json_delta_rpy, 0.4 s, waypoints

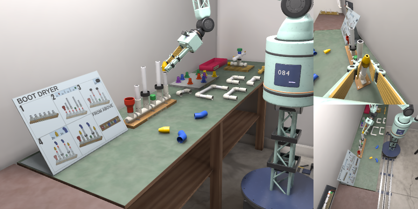R 278 -632 224, 67 -40 -62, -51 -86 1, 29. Base. Camera 1804 311 650, -78 -53 -34, -54 84 -6

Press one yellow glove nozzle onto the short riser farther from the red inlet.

{"arm": {"position": {"x": 0.3, "y": 0.2, "z": -3.8}, "rotation": {"roll": 0.1, "pitch": -0.2, "yaw": 0.0}, "grip": 0.00}, "base": {"forward": 0.4, "left": -0.1, "turn_left": 0.0}}
